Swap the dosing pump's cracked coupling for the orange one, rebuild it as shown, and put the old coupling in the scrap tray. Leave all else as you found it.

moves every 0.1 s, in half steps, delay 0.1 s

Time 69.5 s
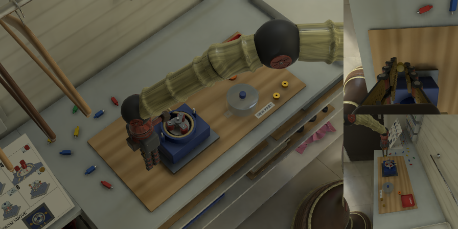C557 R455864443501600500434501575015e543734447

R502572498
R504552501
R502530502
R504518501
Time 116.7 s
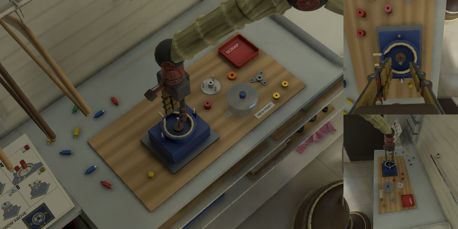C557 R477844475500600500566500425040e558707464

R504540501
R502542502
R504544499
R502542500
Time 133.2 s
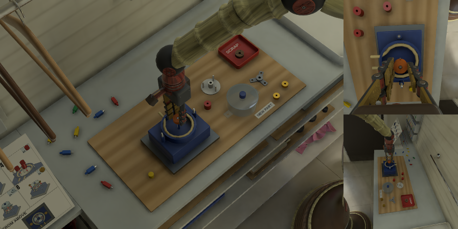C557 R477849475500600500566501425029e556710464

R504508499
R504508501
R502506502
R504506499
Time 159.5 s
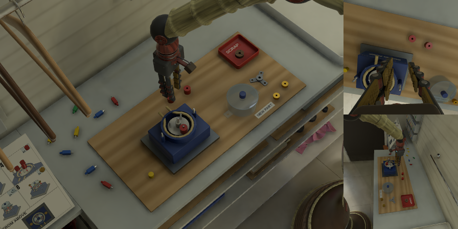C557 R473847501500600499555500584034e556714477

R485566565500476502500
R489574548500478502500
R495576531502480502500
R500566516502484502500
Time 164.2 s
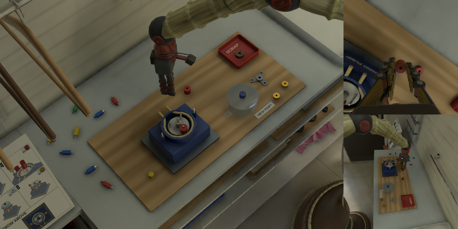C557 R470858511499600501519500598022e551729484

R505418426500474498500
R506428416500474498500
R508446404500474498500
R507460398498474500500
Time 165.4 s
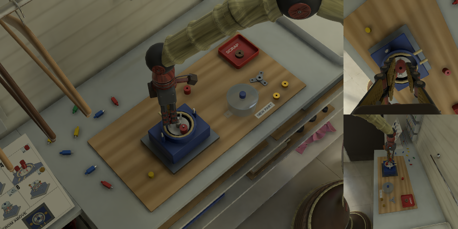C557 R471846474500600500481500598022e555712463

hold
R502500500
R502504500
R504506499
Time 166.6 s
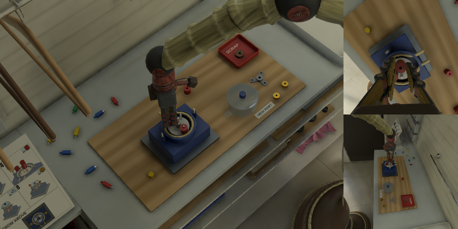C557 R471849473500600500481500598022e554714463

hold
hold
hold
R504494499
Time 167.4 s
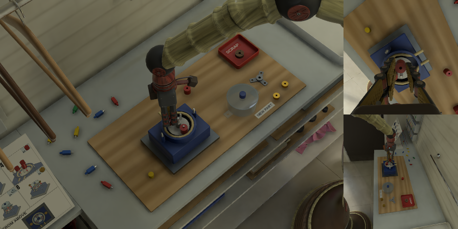C557 R471848474500600500481500598022e554714463

R502506500
R502506500
R504506499
R504508499
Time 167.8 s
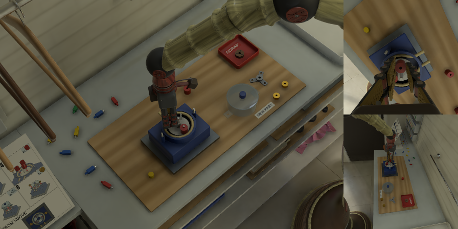C557 R471851474500600500481500598022e553715463

R504508499
R504506501
R504506501
R504508501
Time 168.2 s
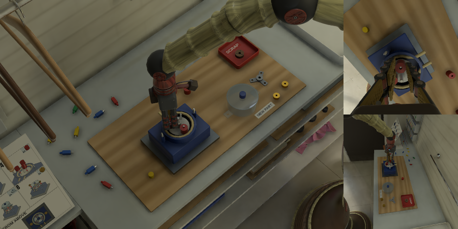C557 R471853474500600500481500598022e553717463

R504508499
R502506500
R502506500
hold
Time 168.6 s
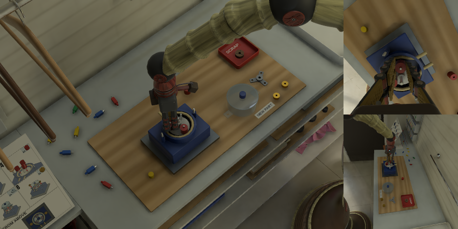C557 R471855474500600500481500598022e552718464

hold
hold
R504498499500500500512
hold
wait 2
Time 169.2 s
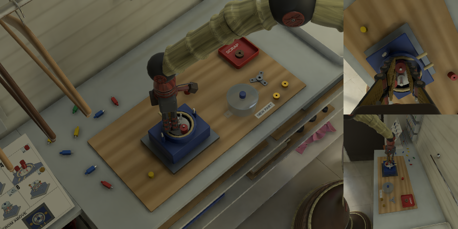C557 R471856473500600500481500598022e552719464

hold
hold
hold
hold
R502468502
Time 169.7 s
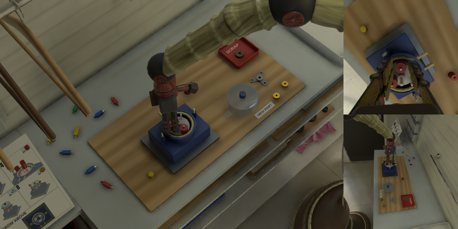C557 R471856473500600500481500598034e552719464

R503440504
R507424521500494502500
R517436544500486500500
R521464572500482500500
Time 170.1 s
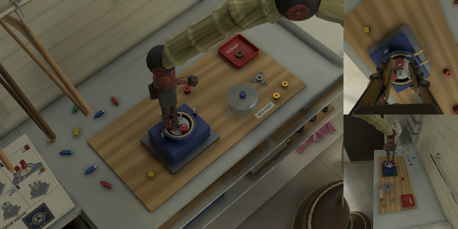C557 R472847475499600500480500598034e555712464

R524496592500478498500
R525518597500476498500
R524524595500476500500
R528532591500476500500
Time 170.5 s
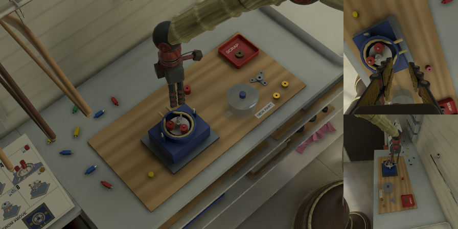C557 R476844493500600500465500594034e558711473

R527538589502476500500
R522548584502476502500
R522558578500478502500
R518566566500478500500
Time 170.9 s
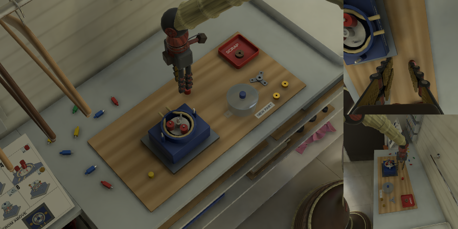C557 R481853512500600500448500586034e558717484

R514570551502480500500
R510560529502482502500
R508546513502488502500
R505522503502494502500
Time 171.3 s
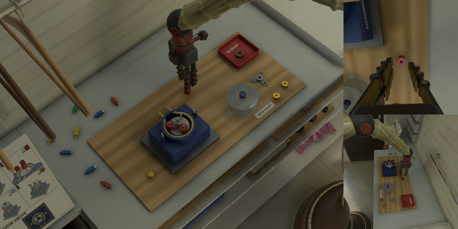C557 R483868523500600499436501577034e556728492

R502504500
hold
hold
R502510500
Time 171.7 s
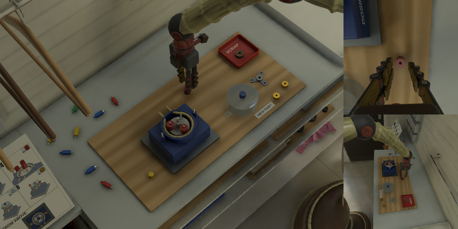C557 R484871524500600500434500575034e555730492

R502522500
R502528500
R502524500
R504514499
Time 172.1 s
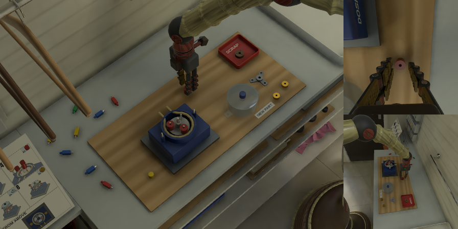C557 R483876524500600500434500575034e554734493

hold
R502494500
hold
R502498500500500500483
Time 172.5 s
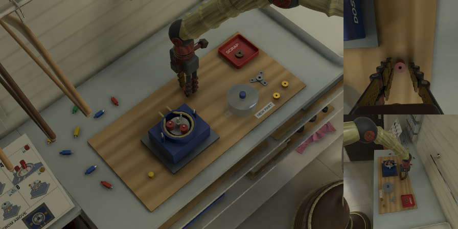C557 R483878524500600501434500575034e554735493

hold
hold
hold
hold
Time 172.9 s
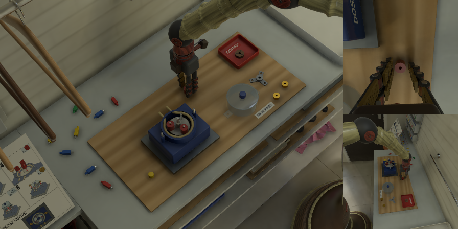C557 R483878524500600501434500575034e553736493

hold
hold
hold
hold
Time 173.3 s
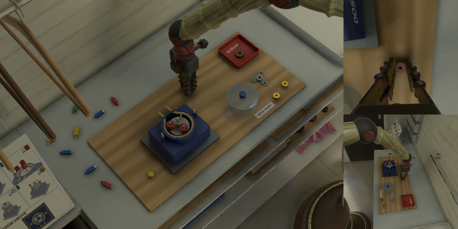C557 R483878524500600501434500575023e554736493

R504496499500500502492
hold
hold
hold
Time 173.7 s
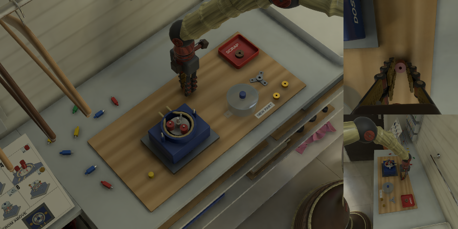C557 R483878523499600501434499575022e554735493

hold
hold
R502466498500494500500
R501434492500490500500
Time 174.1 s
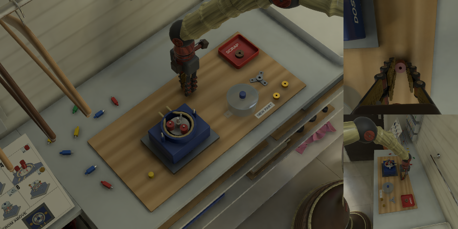C557 R483878523499600501434499575022e554735493

R498410476500484500504
R502408457498476498500
R497410442500474498500
R496416430500474498500
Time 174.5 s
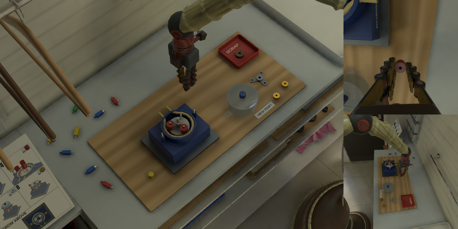C557 R483862519499600501426499567022e557723488

R494426420500474498500
R496432416498472498500
R497440411498472500500
R494448408498474500500
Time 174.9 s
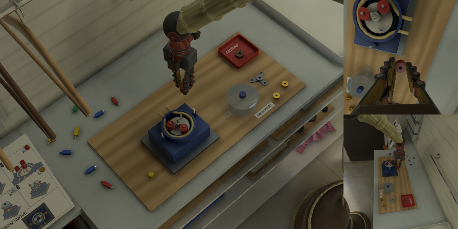C557 R481847502500600501414499551022e560710478

R495472410498474498500
R496498420498476498500
R499524452498486500500
R499534482500494500500
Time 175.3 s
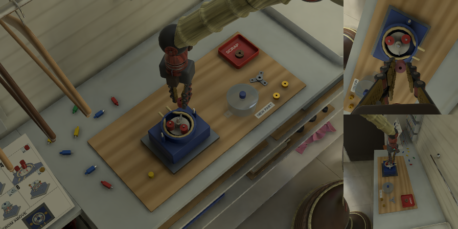C557 R480841483500600501406500534022e561706468

R504524499
hold
hold
R504494499
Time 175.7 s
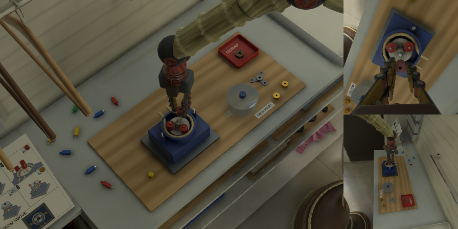C557 R479847481500600500405500531022e559708467

hold
R500500502
R502504502
R502506502
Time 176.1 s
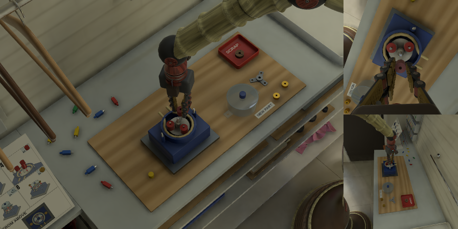C557 R479847481500600501405500531022e559709467

R504506499
R504506499
R504506499
R502506500
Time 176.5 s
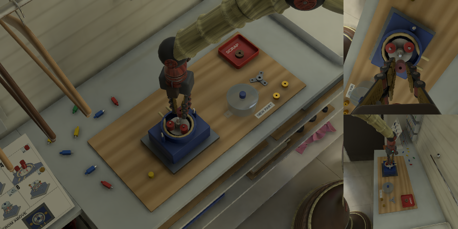C557 R479849481500600501405500531022e558710467

R502506500
R504506501498500502500
R504506501
R504506501
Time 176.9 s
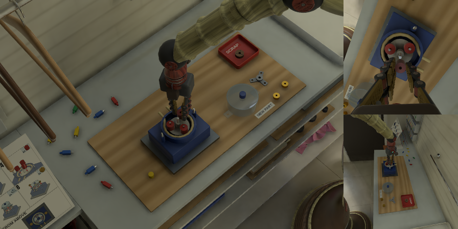C557 R479851481500600500405500531022e557711467

R502506500
R502506500
R502506500
R504506499
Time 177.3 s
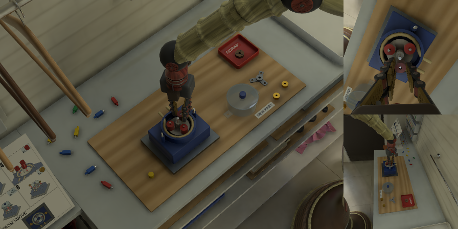C557 R479853481500600500405500531022e557713468

R504506499
R504506499
R502506500
hold
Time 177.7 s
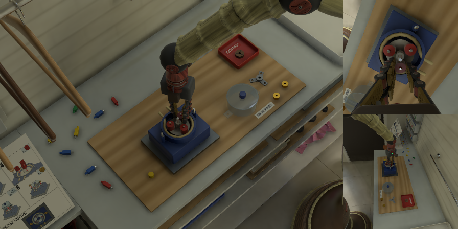C557 R479855481499600500405500531022e556714468

R502496500
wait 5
R504496501500500500512
hold
hold
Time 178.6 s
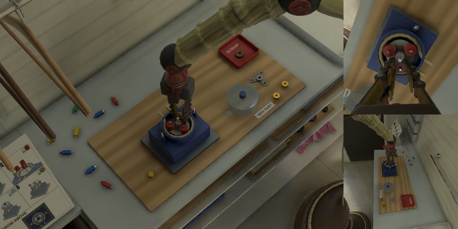C557 R479856481500600500405500531022e556714468

hold
hold
hold
hold
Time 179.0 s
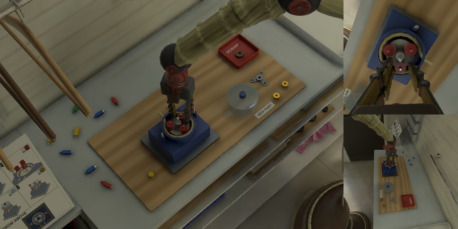C557 R479856481500600500405500531034e556714468

hold
R502466500
R507438503
R523426517500504500497
R550438535500510500500
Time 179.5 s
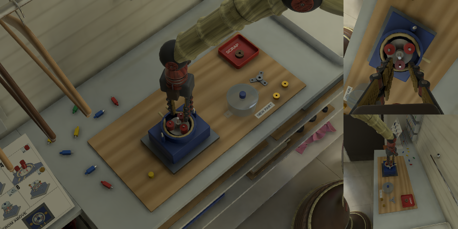C557 R479850481499600500405499531034e558710468

R566458553500514500500
R580478563500514500500
R585490566500516498500
R585494566500516498500
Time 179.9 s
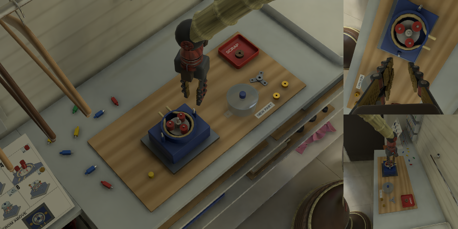C557 R492841491499600500408499540031e568699472

R585498566500516498500
R585502566502516498500
R585508566502516500500
R584514564502516500500
